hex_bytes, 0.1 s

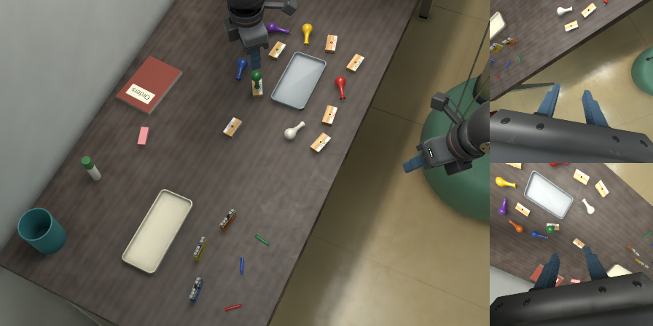R -63 999 780, 0 100 0, 33 0 -95, 44. L 262 1040 528, -40 90 16, 87 32 36, 41. Camera 2022, -7 88 46, 100 8 0

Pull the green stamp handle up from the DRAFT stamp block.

80A7B48897F980595799A89E7909138858956F19F8
